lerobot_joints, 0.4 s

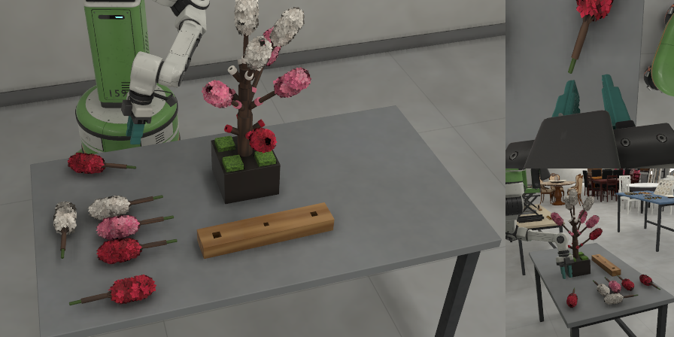R joints -112 58 114 114 -64 -77 57, 583 145 814, 10 -24 -97, -92 -39 1, 32. Torso joints 478. Base. Camera 2178 472 2005, -77 1 -63, 0 100 1
{"j1.pos": -111.6, "j2.pos": 58.1, "j3.pos": 113.8, "j4.pos": 114.4, "j5.pos": -64.3, "j6.pos": -76.6, "j7.pos": 57.3, "grip.pos": 34, "t1.pos": 477.9, "forward.pos": 0.0, "left.pos": 0.0, "turn_left.pos": 0.0}

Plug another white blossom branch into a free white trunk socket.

{"j1.pos": -83.9, "j2.pos": 58.6, "j3.pos": 103.0, "j4.pos": 101.3, "j5.pos": -53.6, "j6.pos": -87.0, "j7.pos": 46.1, "grip.pos": 34, "t1.pos": 478.0, "forward.pos": 0.0, "left.pos": -0.2, "turn_left.pos": 0.0}
